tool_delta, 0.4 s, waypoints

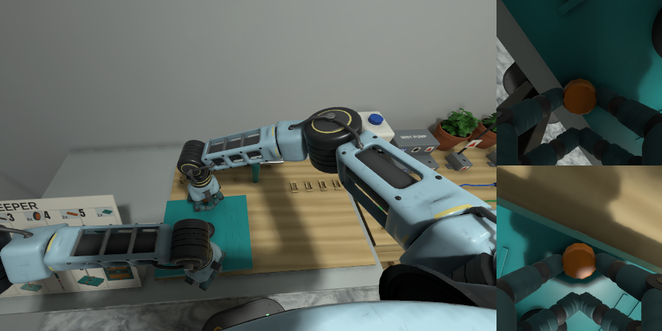R -127 599 312, 0 100 0, 87 0 49, 21, tips 18 -18 130, 19 19 131, -19 5 127, -19 -5 127. L -103 599 120, 0 100 1, 45 -1 89, 21, tips 19 19 130, 19 -18 131, -19 -5 126, -19 5 126. Base. Camera 685, 0 79 61, 100 0 0

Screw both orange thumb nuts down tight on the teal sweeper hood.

R510484500500500621486t500523490i500467483m500480488r500520488 L509484499500500620486t500477490i500534481m500518489r500482488 B500500500
